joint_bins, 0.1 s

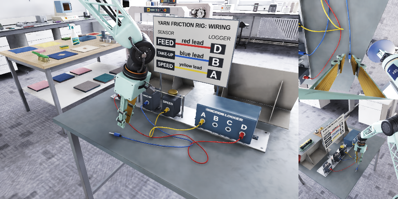R joints 25 30 111 20 49 -135, 650 -197 100, -2 29 -96, -100 -9 0, 28. Torso joints 52. Camera 149 -687 582, 71 51 -48, 57 -82 -2

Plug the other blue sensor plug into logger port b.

126 128 130 128 126 123 40 128
